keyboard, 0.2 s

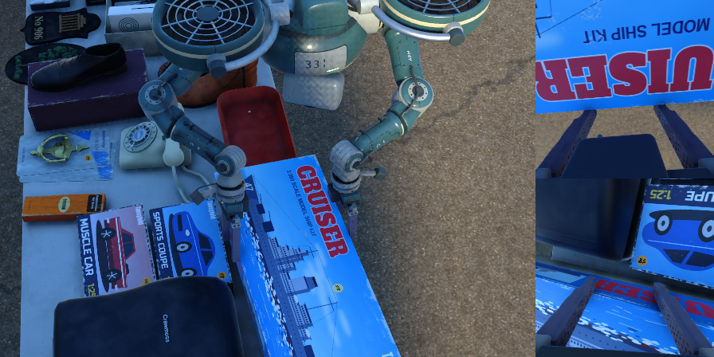R -112 1545 1034, -3 93 -37, -29 35 89, 80. L 166 1552 1112, 5 100 -5, -26 6 96, 80. Camera 1737, -1 78 63, 100 2 0

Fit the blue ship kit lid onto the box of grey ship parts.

R> d8 f18 s1 l2 L> d8 f10 s1 l2
